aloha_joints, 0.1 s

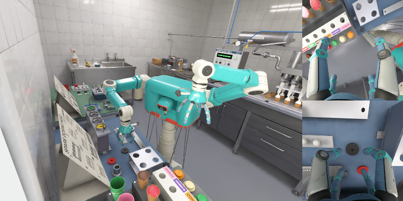R joints 87 33 -84 94 88 -78 53, 444 -68 91, 0 0 -100, 90 43 0, 66, tips 0 -40 123, 40 0 123, 0 40 123, -40 0 123. L joints 137 81 -107 102 -53 98 -47, 391 322 418, 0 0 -100, 0 -100 0, 126, tips 0 73 123, 73 0 123, 0 -73 123, -73 0 123. Torso joints 401. Base. Camera 1000 534 736, -73 -55 -39, -63 77 8
[2.397, 1.421, -1.867, 1.774, -0.918, 1.715, -0.827, 1.00, 0.000, 0.073, 0.123, 0.073, 0.000, 0.123, 0.000, -0.073, 0.123, -0.073, 0.000, 0.123, 1.510, 0.582, -1.466, 1.647, 1.539, -1.357, 0.920, 0.53, 0.000, -0.040, 0.123, 0.040, 0.000, 0.123, 0.000, 0.040, 0.123, -0.040, 0.000, 0.123, 0.401, 0.000, 0.000, 0.000]

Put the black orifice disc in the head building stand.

[2.397, 1.421, -1.868, 1.774, -0.918, 1.714, -0.827, 1.00, 0.000, 0.073, 0.123, 0.073, 0.000, 0.123, 0.000, -0.073, 0.123, -0.073, 0.000, 0.123, 1.466, 0.554, -1.505, 1.614, 1.491, -1.306, 0.913, 0.53, 0.000, -0.040, 0.123, 0.040, 0.000, 0.123, 0.000, 0.040, 0.123, -0.040, 0.000, 0.123, 0.401, 0.000, 0.000, 0.000]
